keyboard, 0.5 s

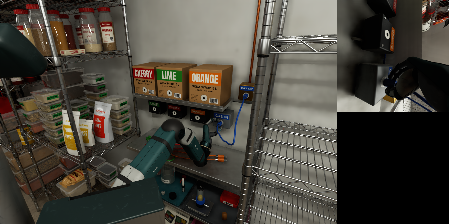R 274 474 965, 88 -30 38, -44 -81 37, 20, tips 11 27 123, 22 63 123, 6 62 124. Base. Camera 1513, -2 37 93, 100 4 0

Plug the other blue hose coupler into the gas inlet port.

> a16 f1 s26 x2 thumb 5 4 1 index 1 2 2 middle 0 2 1
